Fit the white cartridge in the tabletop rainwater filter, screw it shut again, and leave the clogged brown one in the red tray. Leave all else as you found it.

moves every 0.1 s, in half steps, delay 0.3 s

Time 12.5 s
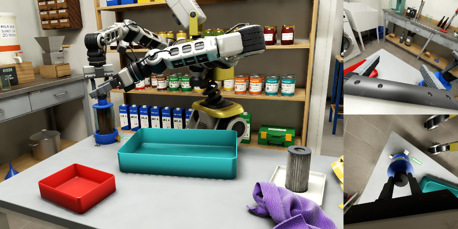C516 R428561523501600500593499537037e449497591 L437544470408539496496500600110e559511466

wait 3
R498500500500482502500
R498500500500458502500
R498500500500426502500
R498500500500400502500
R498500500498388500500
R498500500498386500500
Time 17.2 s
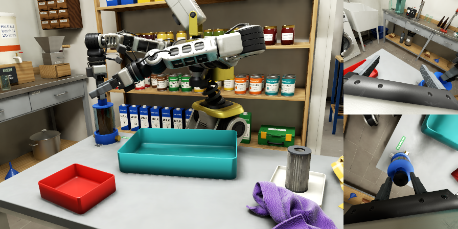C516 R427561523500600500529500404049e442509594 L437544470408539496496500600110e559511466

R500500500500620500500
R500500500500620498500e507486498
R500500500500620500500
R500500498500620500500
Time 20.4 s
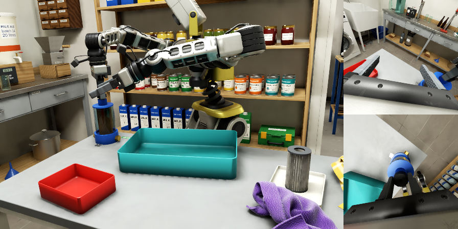C516 R428561523500600501451499587037e445503593 L437544470408539496496500600110e559511466

R498500500499382498500
R498500500499380498500
R498500500499380498500
R498500500499380498500
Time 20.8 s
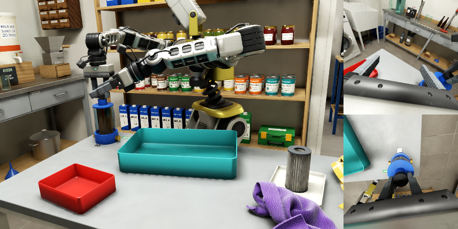C516 R428561523499600501401499516037e444504593 L437544470408539496496500600110e559511466

R498500500500380498500
R498500500500380498500
R498500500500380498500
R498500500500380498500
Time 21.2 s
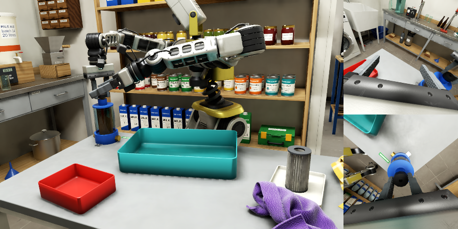C516 R428561523499600500426500433037e443507594 L437544470408539496496500600110e559511466

R498500500500380500500
R498500500500380500500e502498500
R498500500500382500500
R498500500500390500500
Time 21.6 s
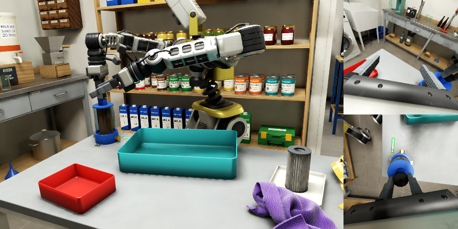C516 R428560523500600500507500400037e442509594 L437544470408539496496500600110e559511466

R498500500500430500500
R498500500500474500500
hold
hold
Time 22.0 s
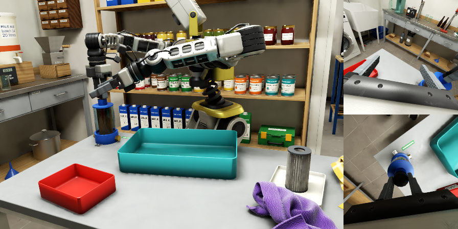C516 R428560523500600500578500437037e442509593 L437544470408539496496500600110e559511466

R498500500500520500512
R498500500500544500500
R498500500500578500500
R502500500500606500500
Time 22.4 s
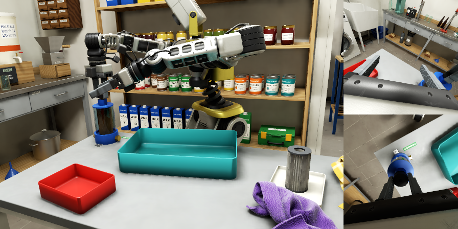C516 R428560523500600500580500440037e442510593 L437544470408539496496500600110e559511466

R502498500500618500500
R500498500500620500500
R500500500500620500500
R500502500500618500500
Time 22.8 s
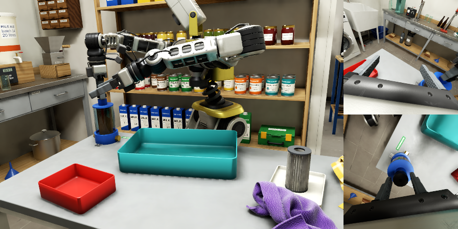C516 R428560523500600500529500404049e442509594 L437544470408539496496500600110e559511466

R500500500500618500500
R500500500500620500500
R500500500500620500500e506484500
R500500500500620500500
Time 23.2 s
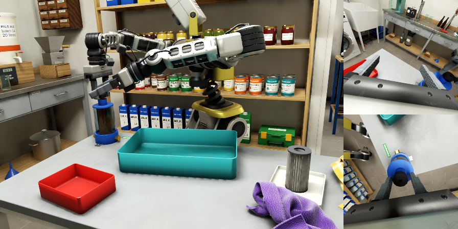C516 R427560523500600500443500418049e443508594 L437544470408539496496500600110e559511466

R502500500500620500500
R502500500500620500500
R500500500500618500500
R500500500500618500500
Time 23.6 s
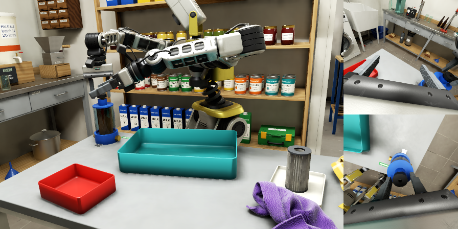C516 R427560523500600500400500494049e444505593 L437544470408539496496500600110e559511466

R500500500500620500500
R500500500500620500500
R500500500500620500500
R500500500500620500500
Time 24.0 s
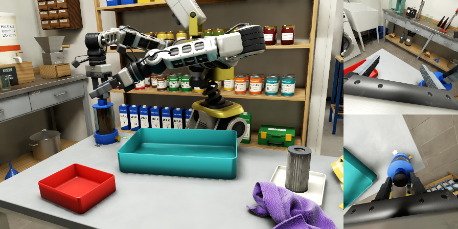C516 R427560523500600500433500574049e445503593 L437544470408539496496500600110e559511466

R500500500500620500500e512484495
R500500500500618500500
R500498500500618500500
R500500500500620498500
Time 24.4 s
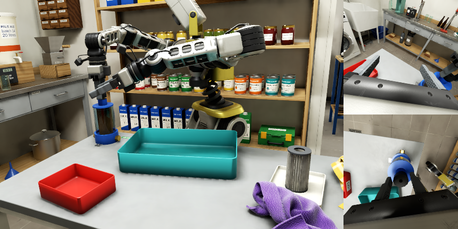C516 R427560523500600500516500599049e446501593 L437544470408539496496500600110e559511466

R500500500500620500500
R500500500500608500460
R500500500500550500460
R500500500500484500462
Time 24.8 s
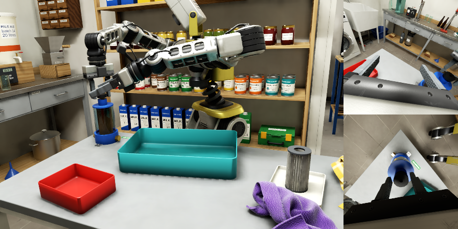C516 R427561523500600500587500549049e448498592 L437544470408539496496500600110e559511466

R498500500500428500500
R498500500500394500500
R498500500500382500500
R498500500500380500500
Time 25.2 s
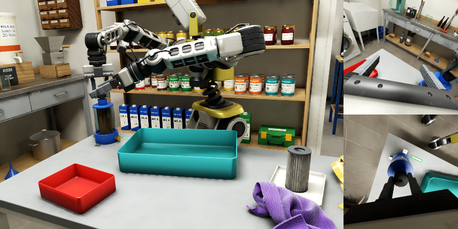C516 R428560523500600500595500530036e449497592 L437544470408539496496500600110e559511466

R498500500500380500500
R498500500500380500500
R498500500498382500500
R498500500498382500500e495504503
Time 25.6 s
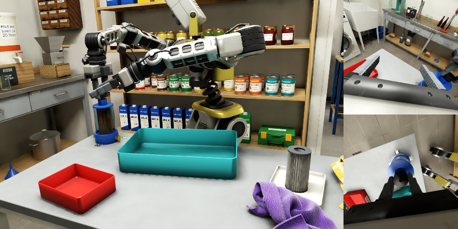C516 R428560523500600500537500593036e447500592 L437544470408539496496500600110e559511466

R498500500500380500500
R498500500500380500500
R498500500498380500500
R498500500498380500500
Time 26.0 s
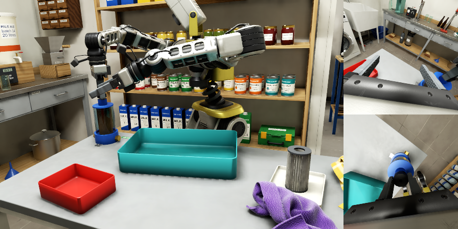C516 R428560523500600500451500587036e446502593 L437544470408539496496500600110e559511466

R498500500500380500500
R498500500500380500500
R498500500499380498500
R498500500499380498500
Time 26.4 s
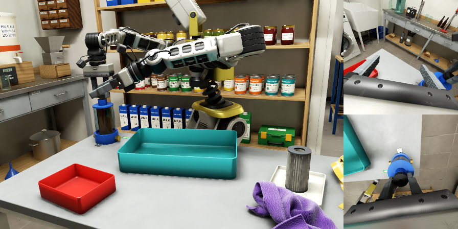C516 R428560523500600500401500516036e444504593 L437544470408539496496500600110e559511466

R498500500500382500500
R498500500500382500500
R498500500500380500500
R498500500500380500500e500500502
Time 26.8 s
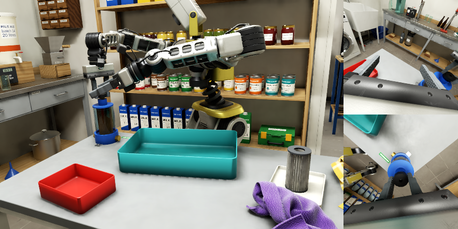C516 R428560523500600500426500432036e443507593 L437544470408539496496500600110e559511466

R498500500500380500500
R498500500500380500500
R498500500500380500500
R498500500500388500500
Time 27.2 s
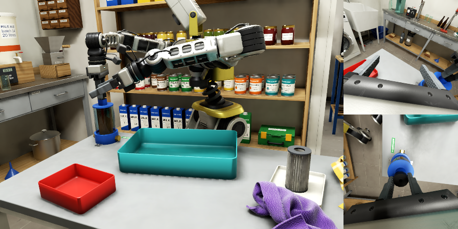C516 R428560523500600500507500400036e443508594 L437544470408539496496500600110e559511466

R498500500500430500500
hold
R498500500500496500500
hold
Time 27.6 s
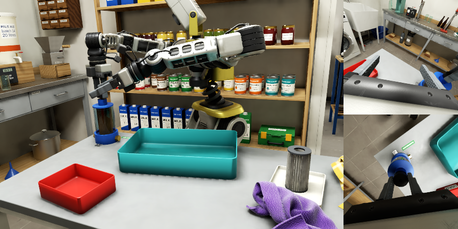C516 R428560523500600500578500438036e442510594 L437544470408539496496500600110e559511466

hold
R498500500500520500513
R498500500500546500500
R500500500500578500500
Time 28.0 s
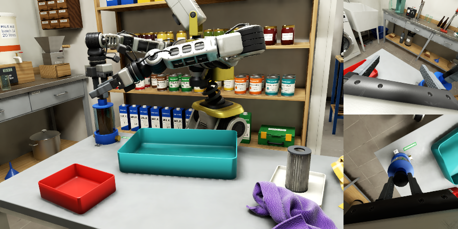C516 R428560523500600500581500442036e442510594 L437544470408539496496500600110e559511466

R502500500500604500500
R500500500500616500500
R500500500500620498500
R500500498500620498500
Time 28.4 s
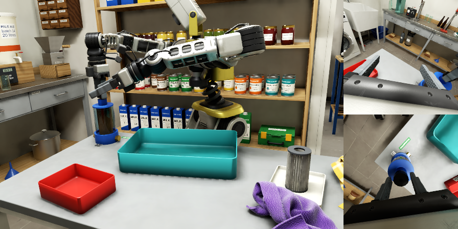C516 R427560523500600500549500413049e442509594 L437544470408539496496500600110e559511466

R500500500500620500500e504486499
R500500500500620500500
R500498500500620500500
R500500500500618500500
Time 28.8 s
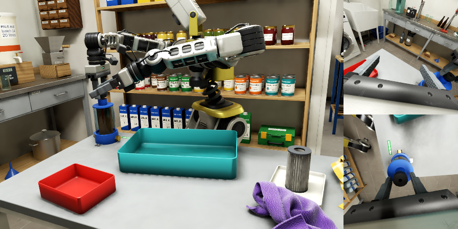C516 R427560523500600500463500407049e443509593 L437544470408539496496500600110e559511466

R500500500500618500500
R502500500500620500500
R500500500502620500500
R500500500502620500500
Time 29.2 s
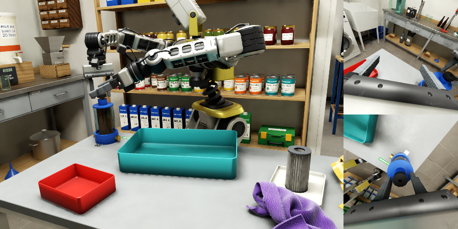C516 R427560523500600500404500471049e443506593 L437544470408539496496500600110e559511466

R500500500500620500500
R500500500500620500500e508484502
R500500500500620500500
R500500500500618500500
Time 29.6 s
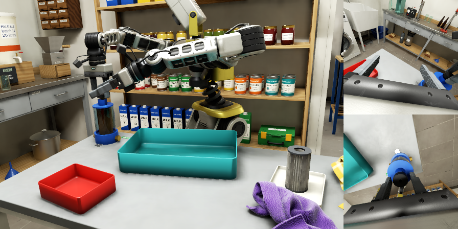C516 R427560523500600500418500557049e444504593 L437544470408539496496500600110e559511466

R500500500500618500500
R500498500500620500500
R502500500502620500500
R500502500502620500500
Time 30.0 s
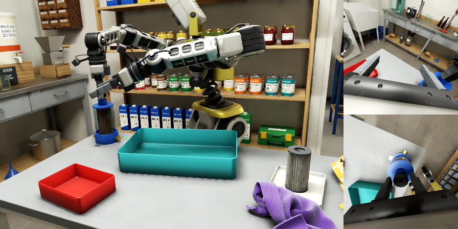C516 R427560523500600500493500600049e446502593 L437544470408539496496500600110e559511466

R500500500500620500500
R500498500500620500500
R500500500500608500460e514486495
R500500500500550500460
